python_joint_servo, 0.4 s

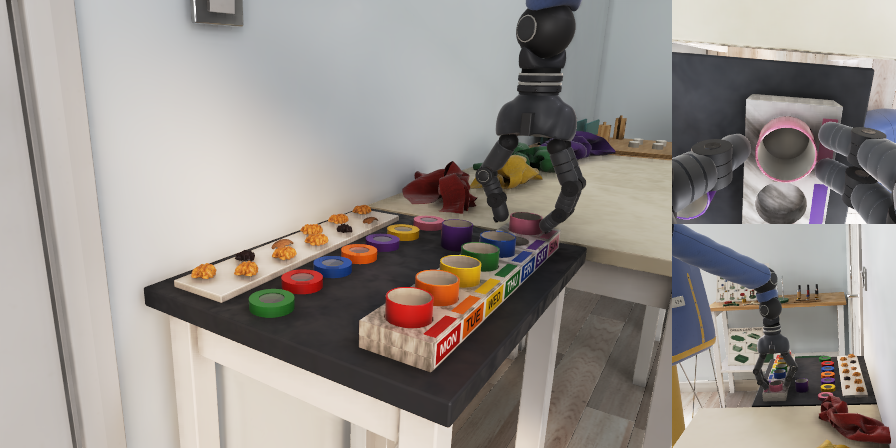R joints 118 32 -125 121 -62 11 -29, 649 -151 57, 0 0 -100, -92 -39 0, 51, tips 0 -37 177, 15 36 178, -15 36 178. Torso joints 567. Camera 122 525 274, 81 -51 -28, -53 -85 1
arm.servo_j([2.066, 0.567, -2.185, 2.111, -1.084, 0.187, -0.513])
arm.gripper.move(0.051)
arm.move_thumb(0.000, -0.037, 0.177)
arm.move_index(0.015, 0.036, 0.178)
arm.move_middle(-0.015, 0.036, 0.178)
torso.move(0.567)

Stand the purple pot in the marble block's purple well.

arm.servo_j([2.085, 0.565, -2.169, 2.108, -1.099, 0.214, -0.510])
arm.gripper.move(0.054)
arm.move_thumb(0.000, -0.039, 0.177)
arm.move_index(0.015, 0.038, 0.178)
arm.move_middle(-0.015, 0.038, 0.178)
